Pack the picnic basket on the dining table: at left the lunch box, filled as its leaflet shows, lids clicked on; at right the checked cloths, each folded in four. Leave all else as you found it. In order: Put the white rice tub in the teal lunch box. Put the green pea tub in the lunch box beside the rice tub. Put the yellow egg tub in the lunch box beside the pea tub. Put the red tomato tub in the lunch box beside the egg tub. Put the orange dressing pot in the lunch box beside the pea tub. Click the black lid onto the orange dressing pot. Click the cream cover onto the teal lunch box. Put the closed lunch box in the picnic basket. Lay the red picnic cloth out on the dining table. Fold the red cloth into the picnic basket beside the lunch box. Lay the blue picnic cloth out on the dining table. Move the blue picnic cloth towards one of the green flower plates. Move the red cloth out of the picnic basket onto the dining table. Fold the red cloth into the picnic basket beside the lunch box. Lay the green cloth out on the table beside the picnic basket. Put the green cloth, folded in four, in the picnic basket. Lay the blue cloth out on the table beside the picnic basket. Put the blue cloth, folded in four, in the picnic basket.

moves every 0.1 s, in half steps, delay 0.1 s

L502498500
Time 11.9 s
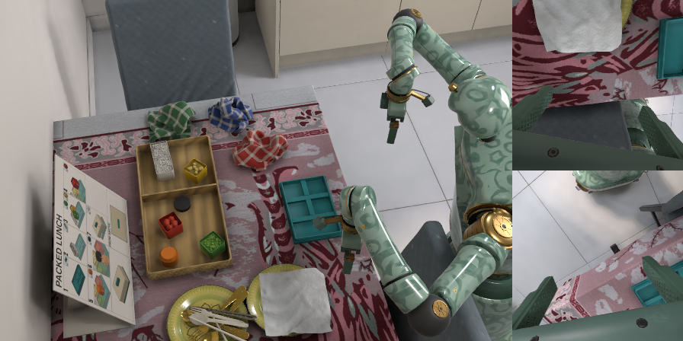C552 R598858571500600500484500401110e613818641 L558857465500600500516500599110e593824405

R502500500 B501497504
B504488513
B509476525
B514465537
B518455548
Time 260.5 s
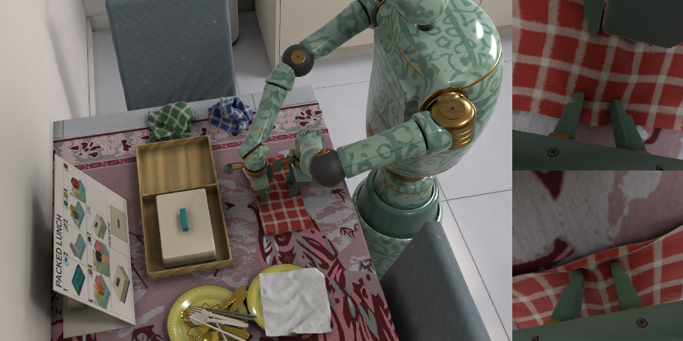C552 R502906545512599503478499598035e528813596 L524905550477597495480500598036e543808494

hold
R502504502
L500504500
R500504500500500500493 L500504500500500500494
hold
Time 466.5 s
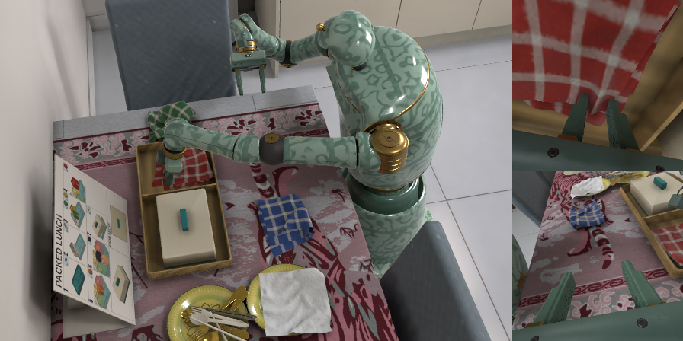C552 R495867615514550415401500484060e526893691 L427904559475597495519501402018e510844539

hold
hold
L502504500500500500494
hold
hold
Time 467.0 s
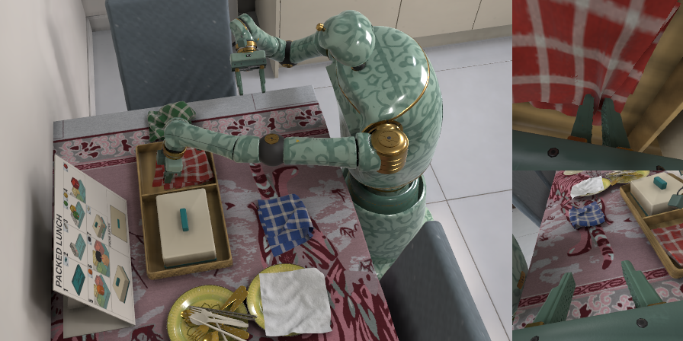C552 R495867615514550415401500484060e526893691 L427904559474597495519500402012e510844538

hold
L500504500500500500496
hold
hold
hold
L502504500500498498495
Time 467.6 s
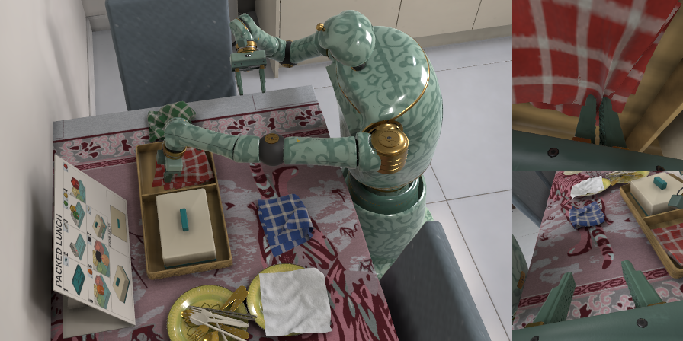C552 R495867615514550415401500484060e526893691 L427904559474597495519500402006e510844539

hold
L502504500500500500500
hold
L500504498
hold
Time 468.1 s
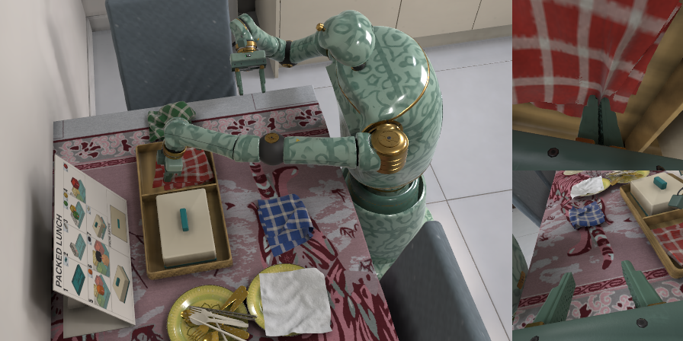C552 R495867615514550415401500484060e526893691 L427904559475597495520500402002e510844539

hold
hold
L502498500
L504496499
L504490499
L506480499
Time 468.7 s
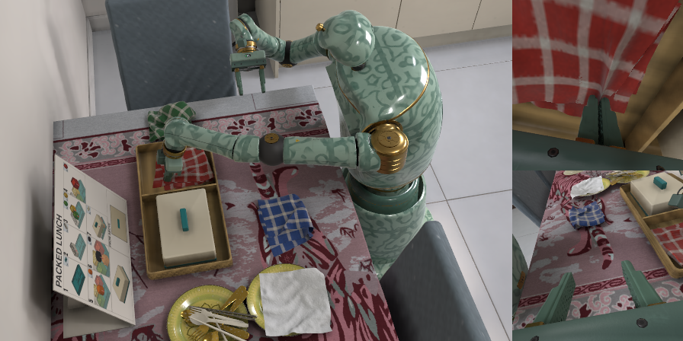C552 R495867615514550415401500484060e526893691 L428903559475597495520500402002e510843537

L510472502
L514466503500500502500
L518464504
L520462504500500502500
L520464504500500502500
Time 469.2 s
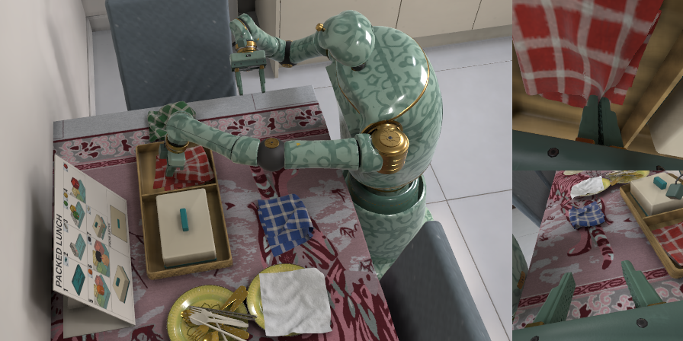C552 R495867615514550414401500484060e526893691 L431895560473596495520500402002e510837528

L518468504500500502500
L514478503500500502500
L508484502
L506490501
hold
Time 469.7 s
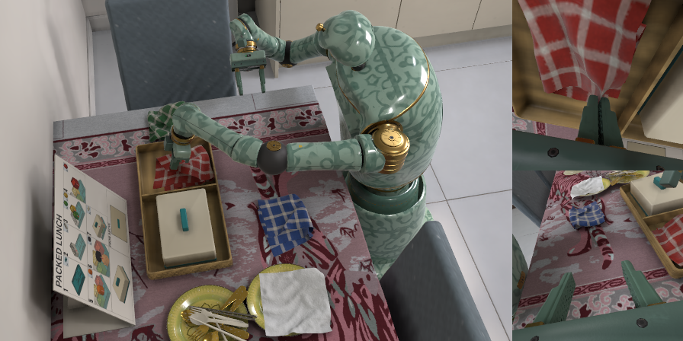C552 R495867615514550414401500484060e526893691 L434889561472596494520500402002e510833523

hold
hold
hold
R502494500 L500494500
R504482501e502484498 L502480500500500502500e507480504
R504464501e507466495 L502460500e514460513
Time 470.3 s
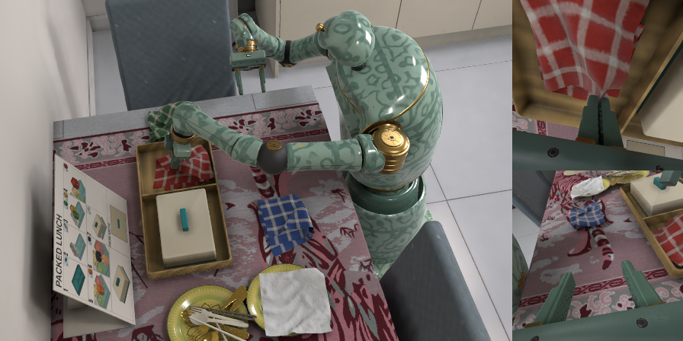C552 R495865615514550415401500484060e525892691 L434888561471596494520500402002e511832523

R506450501500500502500e508454493 L504444499e518450520
R504444501e501450494 L504442501e517450524
R500450500e502454492 L500452500e515454524
R500458500e506458491 L500460500e515460526
R502460500e508460491 L502460500e515464528
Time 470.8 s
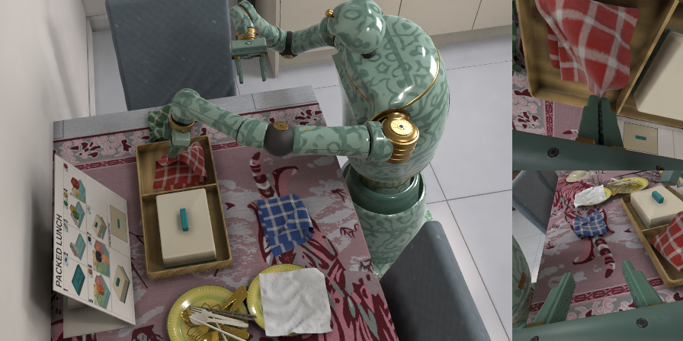C552 R495852615514550414401499484060e526879689 L434874561471596494520500402002e515819530

R500462500e510460492 L500460500e514466530
R500462500e508460491 L500464500e515468536
R500464500e508462490 L500466500e516470542
R500470500e513464488 L500470500e517478557
R498482500500500498500e515472489 L500484500500500500500e519496584
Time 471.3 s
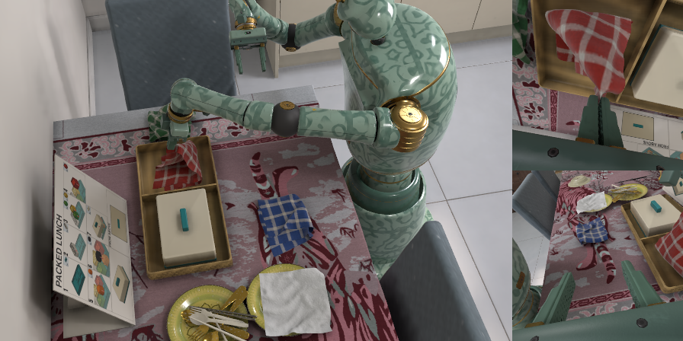C552 R495842615514550415401499484060e529869687 L434864560471596494520500402002e519811541

Le514508568
L500504500
hold
hold
hold
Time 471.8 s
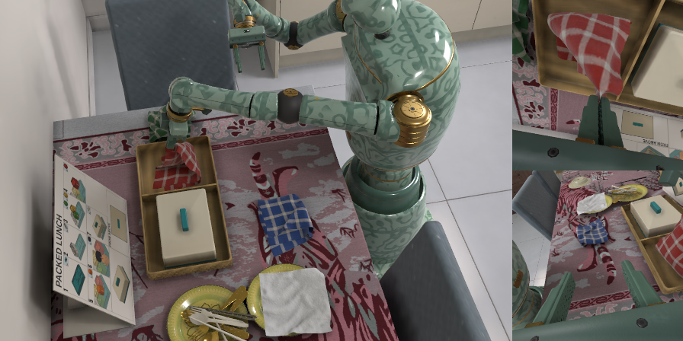C552 R495842615514550415401500483060e530867686 L434864560471596494520500402002e521812550

L502496500
hold
hold
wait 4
L502490500e494486462
R502500498498500500500e501508488 L508482502e493472429
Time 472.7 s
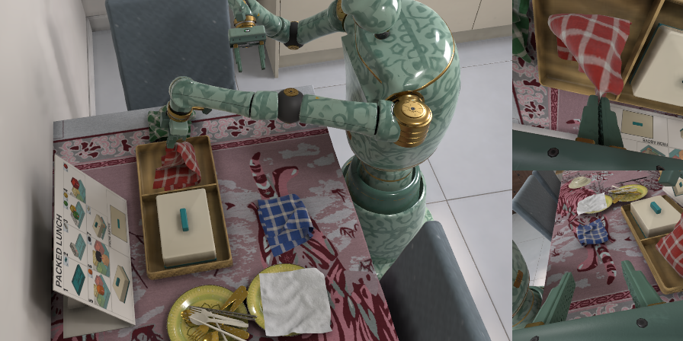C552 R495842615514550415401500483060e530867686 L434864561471596494520500402002e521811547

Re502514480 L515472499502496502500
R503498497496500499500 L521462498
R503498497496500499500e506512481 L525454499500496502500
R502500498494500499500e507514477 L528446502500494502500
R503500497494500501500e507516477 L532436503499494504500
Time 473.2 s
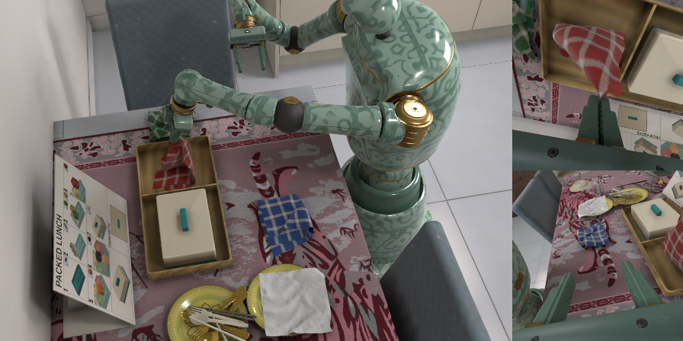C552 R495842614515547413401500484060e531871681 L438855561469595492523500403002e521800531

R505502495492500498500e507516479 L535430501499492504500
R505500495492500498500e508514481 L535426499499492504500
R503500497492498498500 L537426500500492502500
R503500497494498499500 L539428500500488502500
R505500497494500499500 L539432498500486502500
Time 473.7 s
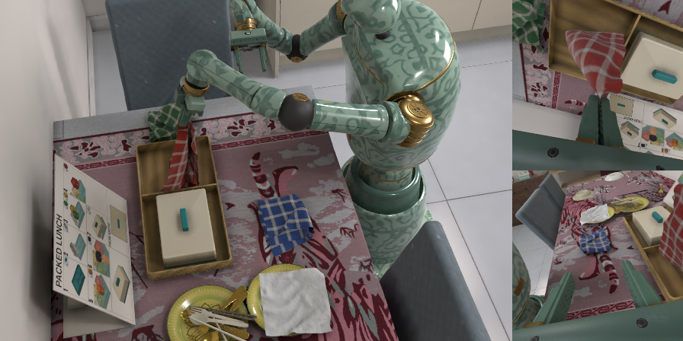C552 R496842613516540410402500483060e533874676 L449835560466593489531500405002e525786522

R505500497492500500500 L540434496500484502500
R503500497492500500500 L540436496500482502500
R503500497492500498500 L542440497500478500500
R503500497492500498500 L542444495500476500500
R503500497492500498500 L543446491500472500500
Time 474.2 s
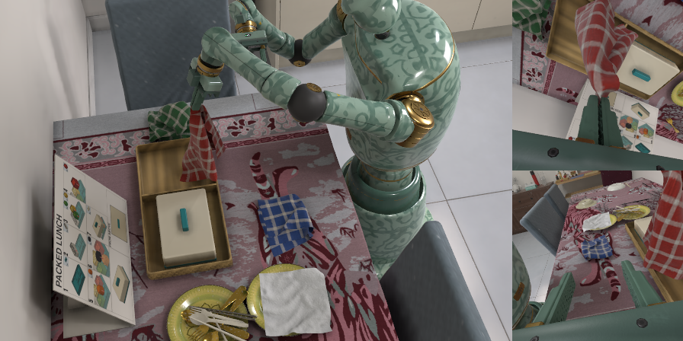C552 R496843612516534407401500483060e536877673 L458820559467593483546500411002e531774519

R505500497492500498500 L545448491500470500500
R505500497492498498500 L545450491500470498500
R503502497492498498500 L545450491500470498500
R503502497494500499500 L545454491500470498500
R503500495494500499500 L543458491500472498500
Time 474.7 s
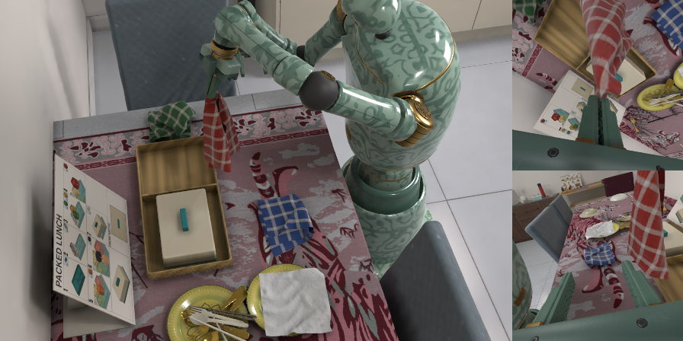C552 R497843611517527405402500482060e538880668 L470807556472593475568501426002e538765520

R503500497492500498500 L542464493500472500500
R503500497492500498500 L543470491500470500500
R505500497492500498500 L541476490500470498500
R505500497492500498500 L541480490500470498500
R503502497492500498500 L539486490500472498500
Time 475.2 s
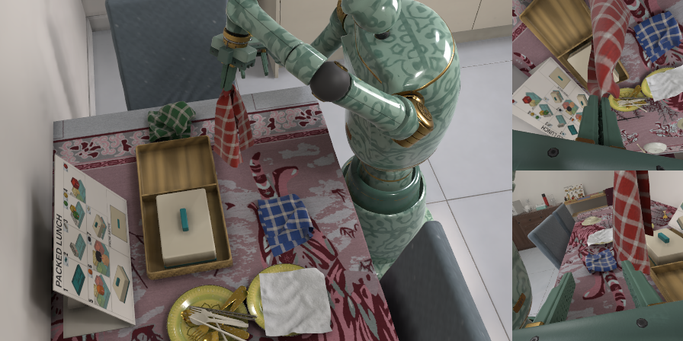C552 R497843610517520404402500482060e541882663 L481799554480593469585501447002e543758519

R503500497492498498500 L539490490502472498500
R503500497492498498500 L539490490502470498500
R503500497494500499500 L539492490500470498500
R503500497494500499500 L539492492500470498500
R505500497492500500500 L539492492500472500500
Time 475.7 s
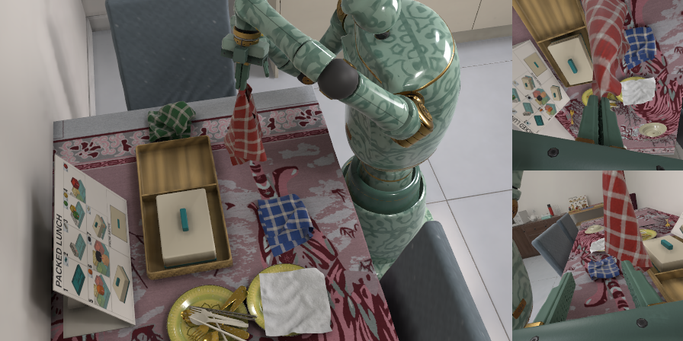C552 R498844610518513403402500482060e543884658 L491796551489593466596501472002e547755517

R505500497492500500500 L539492490502472500500
R503500497492500498500 L539492490502470498500
R503500497492498498500 L539492492500470498500
R503500497492498498500 L536492493500472498500
R502500498494500499500 L534492493502474498500
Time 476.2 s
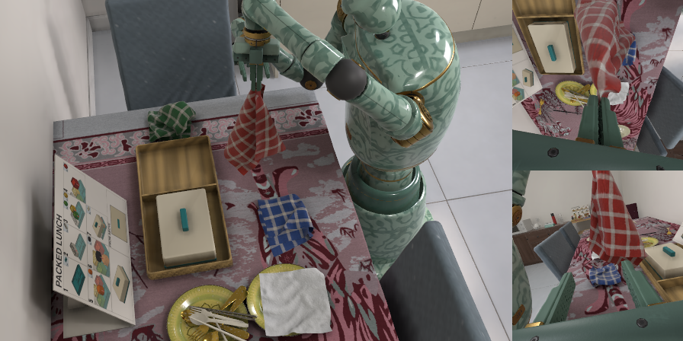C552 R498844609519505402402499481060e545885652 L501794548499594465600501498002e551753514

R503500497494500499500 L532494493502478498500
L528494494500482500500
R502500498496500499500 L521494496500484500500
L515496499500488498500
R502500500498500500500 L511498498500492498500
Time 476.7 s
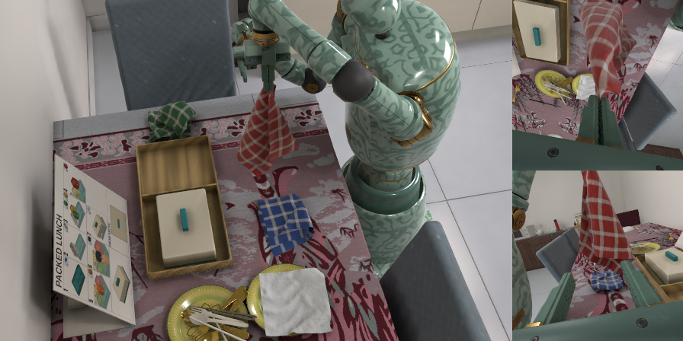C552 R499844608519500402402500481060e546885649 L508793546505594467599500517002e554752512

L507498497500496500500
hold
hold
hold
hold
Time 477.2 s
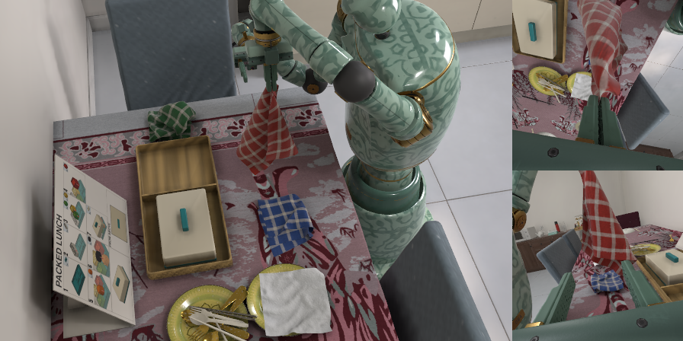C552 R499844608519500402402500481060e546885649 L509793546506594467598500519002e554752511

hold
hold
hold
hold
hold
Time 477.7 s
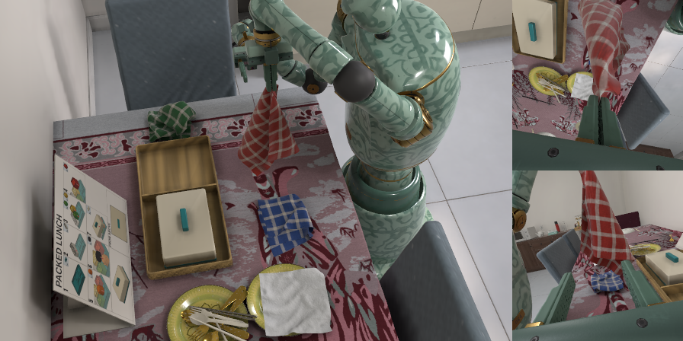C552 R499844608519500402402500481060e546885649 L509793546506594467598500519002e554752511

hold
hold
hold
hold
hold
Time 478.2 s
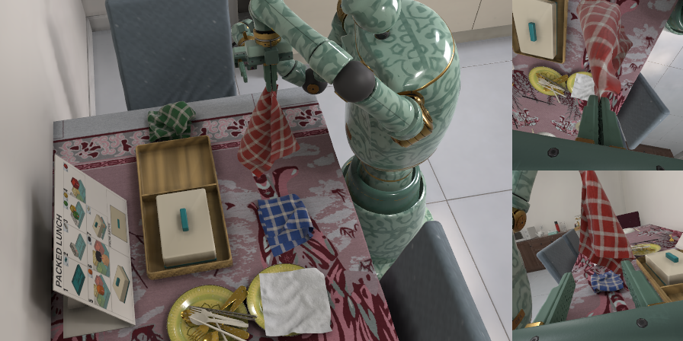C552 R499844608519500402402500481060e546885649 L509793546506594467598500519002e554752511

hold
hold
hold
hold
hold
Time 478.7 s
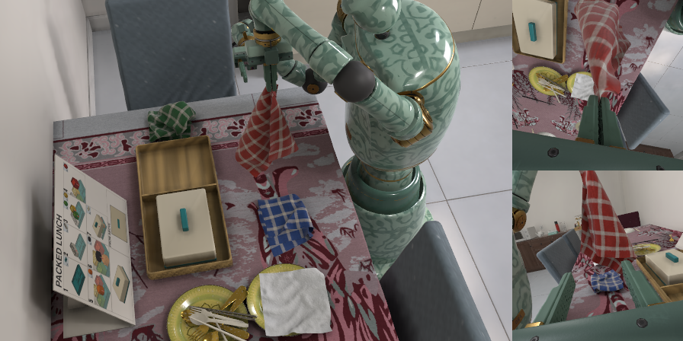C552 R499844608519500402402500481060e546885649 L509793546506594467598500519002e554752511

hold
hold
hold
hold
hold
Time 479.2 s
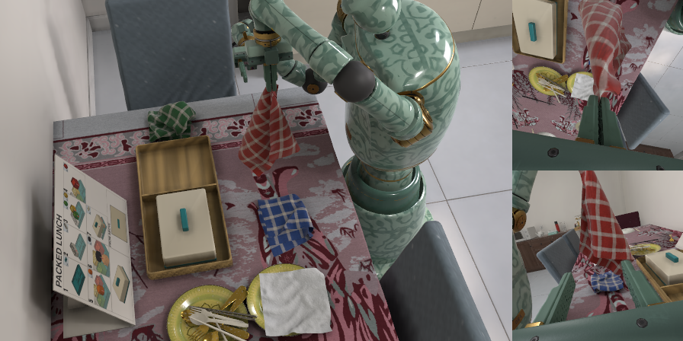C552 R499844608519500402402500481060e546885649 L509793546506594467598500519002e554752511

hold
hold
hold
hold
hold
hold
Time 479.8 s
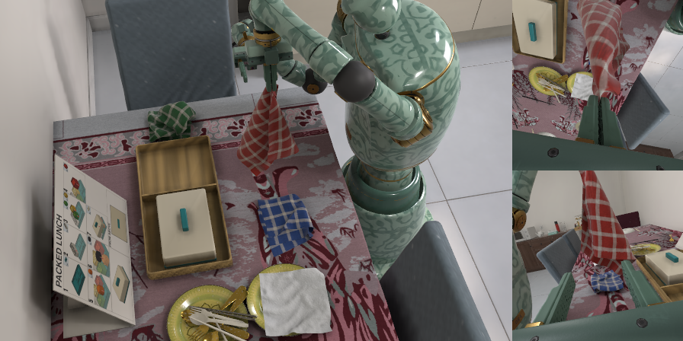C552 R499844608519500402402500481060e546885649 L509793546506594467598500519002e554752511

hold
hold
hold
hold
hold
hold
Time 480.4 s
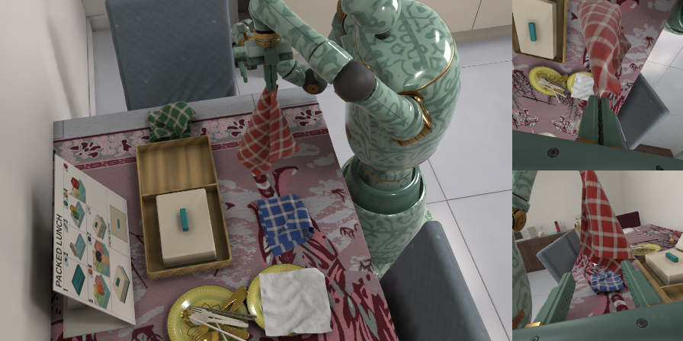C552 R499844608519500402402500481060e546885649 L509793546506594467598500519002e554752511

hold
hold
L502500500498500498500
L502500500497500497500
L504500501495500495500
L504498499493500492500
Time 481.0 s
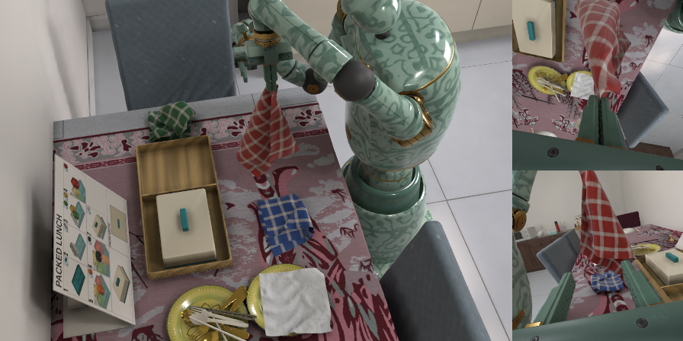C552 R499844608519500402402500481060e546885649 L509793546508593465598499519002e554751513

L504498499492500490500
L506500499490500490500
L506502499488502487500
L507500497487502485500
L509500498485502485500
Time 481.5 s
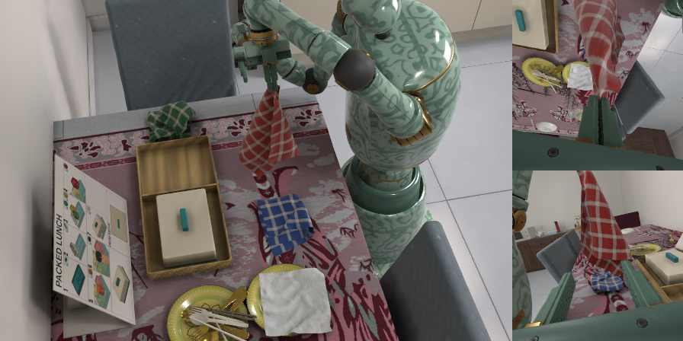C552 R499844608519500402402500481060e546885649 L510793545517589457598490518002e555748521

L508500500485502485500
L508498500485502485500
L507500497487502485500
L507500497486502487500
L506500499488502487500
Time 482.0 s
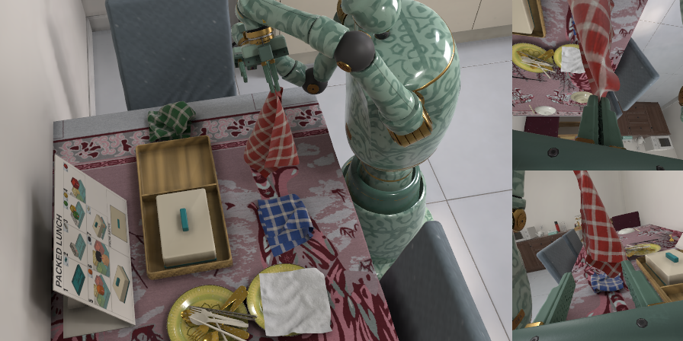C552 R499844608519500402402500481060e546885649 L511793545528579445596479519002e556746534

L504498499490502490500
L504498499493502492500
L504498499495502493500
hold
L502500500497500497500
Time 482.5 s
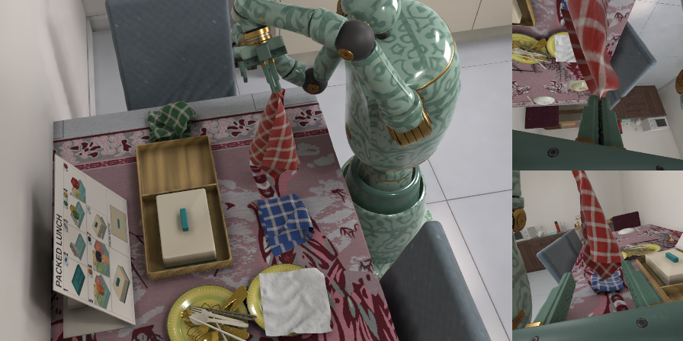C552 R499844608519500402402500481060e546885649 L512793545533572439594473519002e556746540

hold
hold
hold
hold
hold
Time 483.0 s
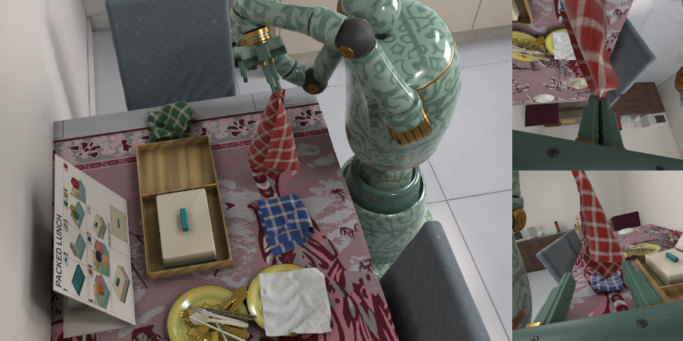C552 R499844608519500402402500481060e546885649 L512793545533571438594473519002e556746541

hold
hold
hold
hold
hold
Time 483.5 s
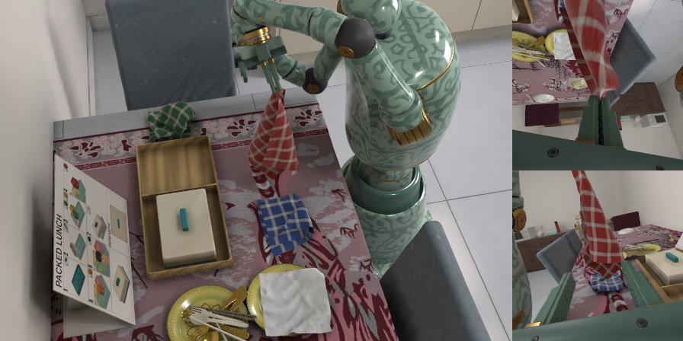C552 R499844608519500402402500481060e546885649 L512793545533571438594472519002e556746541

hold
hold
hold
hold
hold
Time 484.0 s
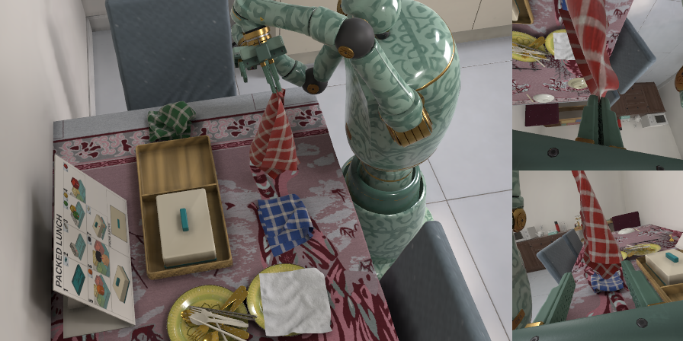C552 R499844608519500402402500481060e546885649 L512793545533571438594473519002e556746541

hold
hold
hold
hold
hold
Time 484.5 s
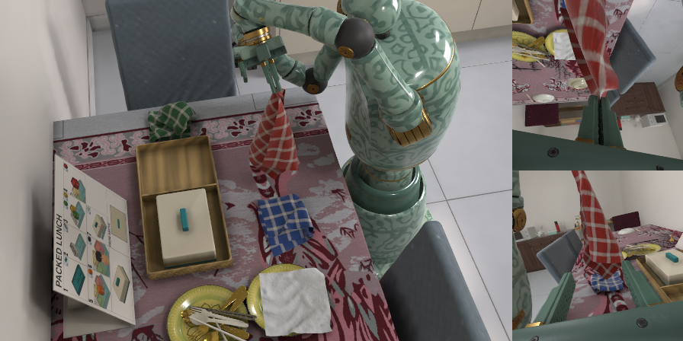C552 R499844608519500402402500481060e546885649 L512793545533571438594473519002e556746541

hold
hold
hold
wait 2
R500498498
R499498496503500497500
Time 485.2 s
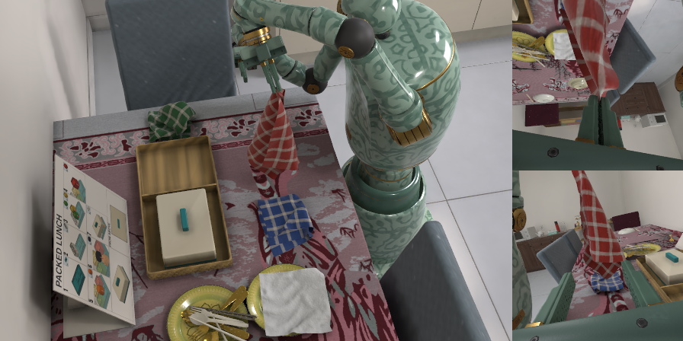C552 R499844608519500402402500481060e546885649 L512793545533571438594473519002e556746541

R496500491508502490500
R491500486514506484500e493498515
R487500483518508481500e490496527
R484504478521512478500e487494530
R479506475523516476500e487494534
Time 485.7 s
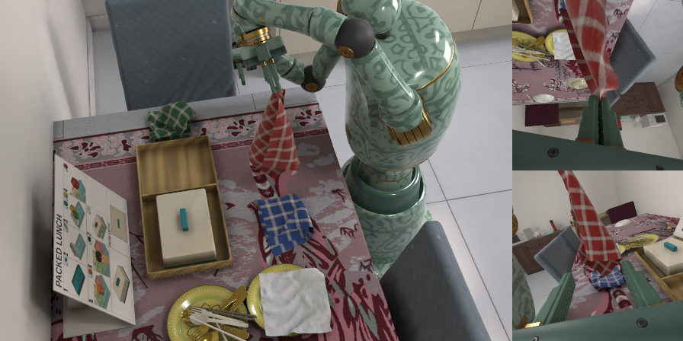C552 R496844605515509402402514486060e544884653 L512793545533571438594473519002e556746541

R471510471526522475500e483492539
R465512470528528475500e482490545
R461516471525534477500e484488548
R457518472522540482500e485486552
R452518476521544488500e486482556
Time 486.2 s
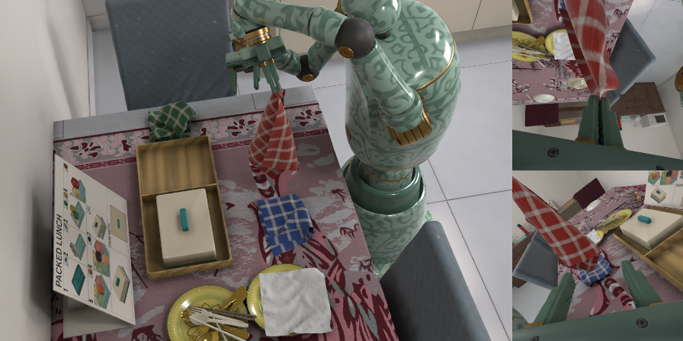C552 R487848597496530405408536515060e539881666 L512793545533571438594472519002e556746541

R451516481515546495500e486478558
R450512485509548504500e489476561
R455506489504544511500e491474561
R465498493500538518500e491470561
R477490495495530525500e493468562
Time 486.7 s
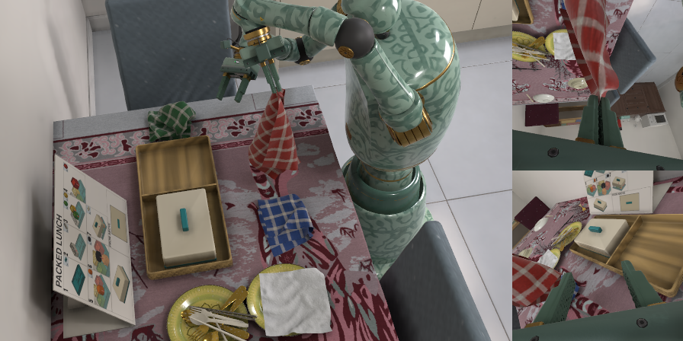C552 R475852593459539417422532554060e535874681 L512793545533571438594473519002e556746541

R491484492489520530500e497466563
R510482490487510534500e499462561
R529482488487500534500e502460560
R546484487487490532500e503462554
R558490486488484528500e506462550
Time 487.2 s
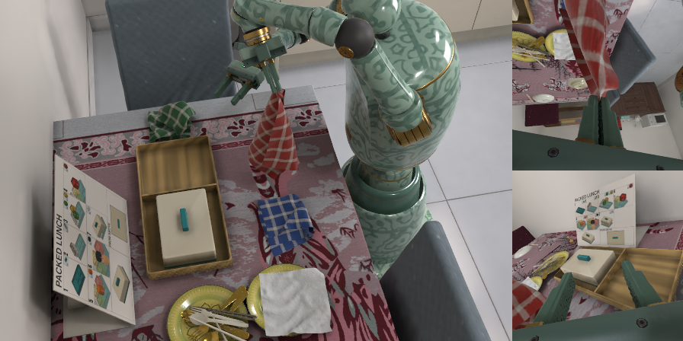C552 R476848590442517420422515560060e535864697 L512793545533571438594472519002e556746541

R570496486489478524500e507460546
R580500490492472519500e507460544
R581508493495470515500e506464538
R580512497496470511500e507468534
R574514499498472508500e506470528
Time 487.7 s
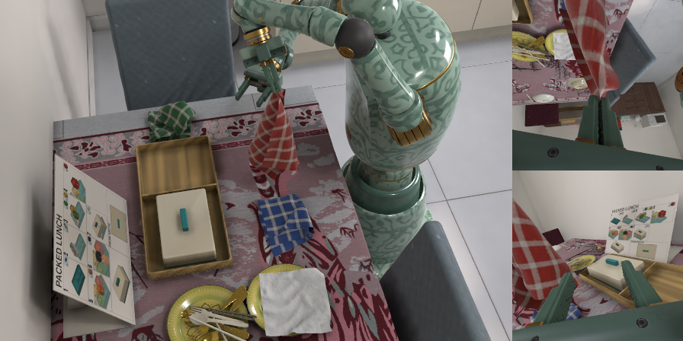C552 R496848587460501408408504540060e538855708 L512793545533571438594472519002e556746541

R567514504501474506500e507474524
R554514505501478504500e504478519
R540512504502484502500e501484513
R526506501502490500500e501488506
Re499492504
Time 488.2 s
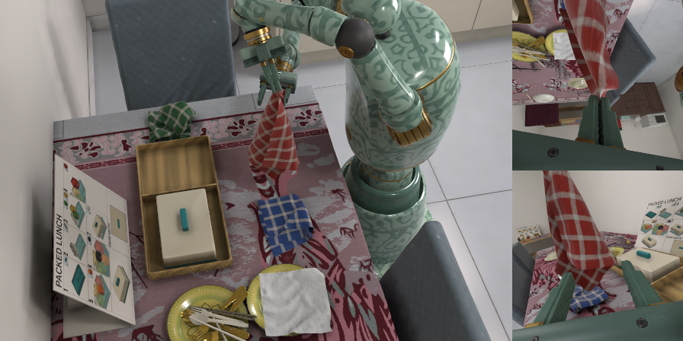C552 R511852588478500402402500522060e539850712 L512793545533571438594472519002e556746541

R504500501
hold
hold
hold
hold
R502500492500502500500
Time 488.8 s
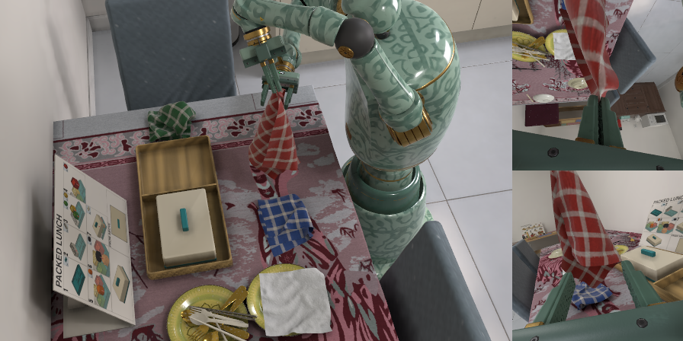C552 R512852588479500402402500521060e539849712 L512793545533571438594472519002e556746541

R506502483500506500503
R510506473500510500500
R511508466500514500500
R514510454500518500500e503562447
R517510446500520500500e508570434
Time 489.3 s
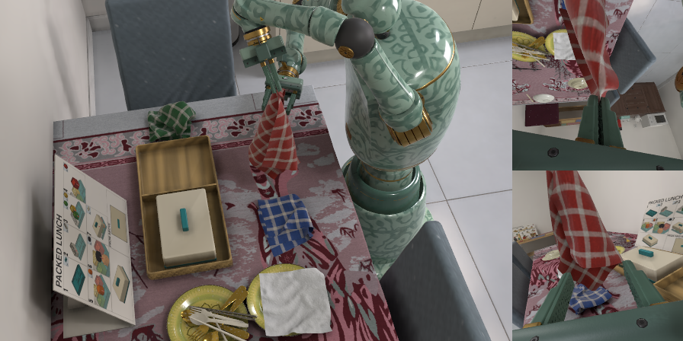C552 R513853581471500404404500529063e539860704 L512793545533571438594473519002e556746541

R518512445500520500500e518576426
R517512446500520500503e527574422
R515510450500520500500e529564422
R510508451500516500500e528552426
R503508456500512500500e522538437
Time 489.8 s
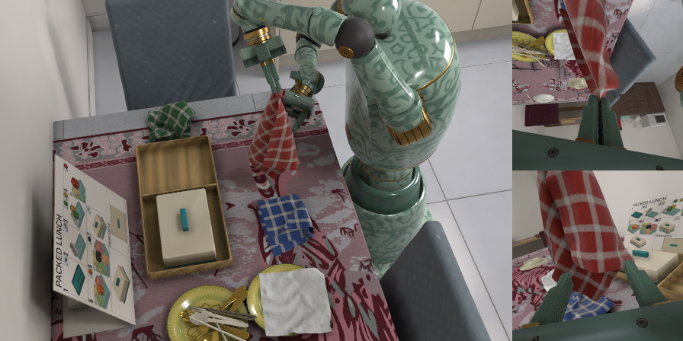C552 R517856567454500411411500546066e545878683 L512793545533571438594472519002e556746541

R498506461500510500500
R493502466
R488500469
R486500470
R485500472
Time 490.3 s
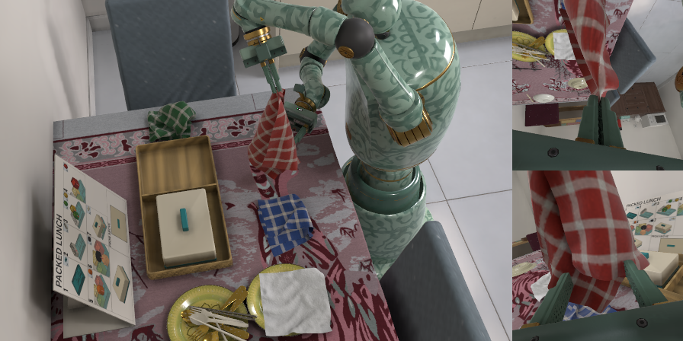C552 R515857557449499414414500551066e545882671 L512793545533571438594473519002e556746541

R487500477
R490500481
R493500486
R494498489
hold
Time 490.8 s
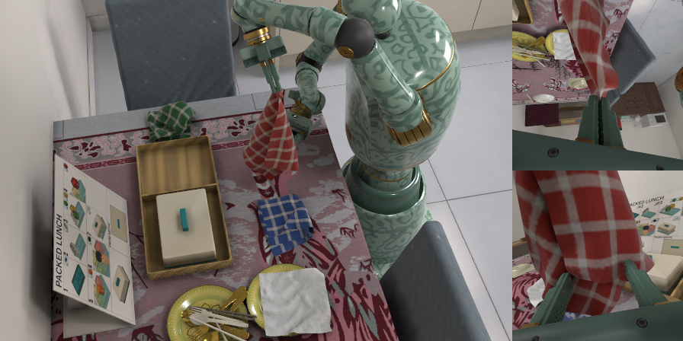C552 R512858551449500414414500551066e542882667 L512793545533571438594473519002e556746541

hold
hold
hold
hold
hold
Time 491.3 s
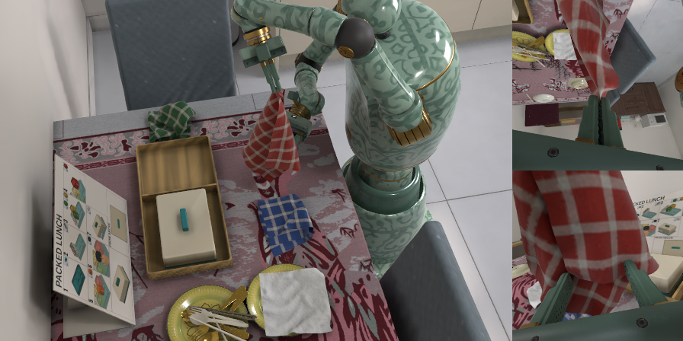C552 R511857551449500414414500551066e542882666 L512793545533571438594473519002e556746541

hold
hold
hold
hold
hold
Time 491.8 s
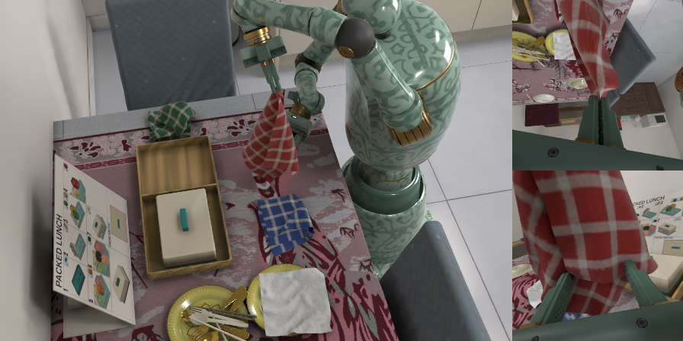C552 R511857551449500414414500551066e542882666 L512793545533571438594472519002e556746541

hold
hold
hold
hold
hold
